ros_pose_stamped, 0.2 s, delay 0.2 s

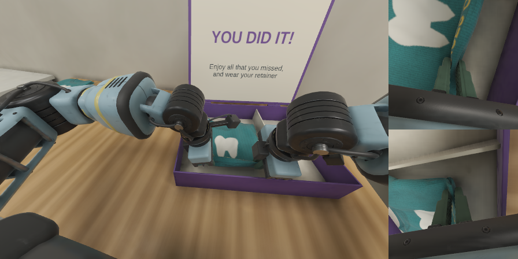R 491 -101 43, 30 6 -95, -94 -17 -31, 8. L 477 33 30, 19 -29 -94, -97 -18 -14, 11. Base. Head 15 42. Camera 240 22 362, 72 19 -67, 26 -97 0
right_pose: {position: {x: 0.4909, y: -0.1013, z: 0.0426}, orientation: {x: -0.758, y: 0.633, z: -0.100, w: 0.120}}
right_gripper: {position: 0.0078}
left_pose: {position: {x: 0.4774, y: 0.0330, z: 0.0304}, orientation: {x: 0.751, y: -0.637, z: 0.168, w: 0.047}}
left_gripper: {position: 0.0106}
base: {forward: 0.0000, left: 0.0000, turn_left: 0.000}
head: {pan: 0.260, tilt: 0.732}

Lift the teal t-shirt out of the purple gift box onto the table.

right_pose: {position: {x: 0.4909, y: -0.1015, z: 0.0426}, orientation: {x: -0.758, y: 0.633, z: -0.100, w: 0.120}}
right_gripper: {position: 0.0081}
left_pose: {position: {x: 0.4765, y: 0.0326, z: 0.0295}, orientation: {x: 0.751, y: -0.638, z: 0.164, w: 0.045}}
left_gripper: {position: 0.0056}
base: {forward: 0.0000, left: -0.0001, turn_left: 0.000}
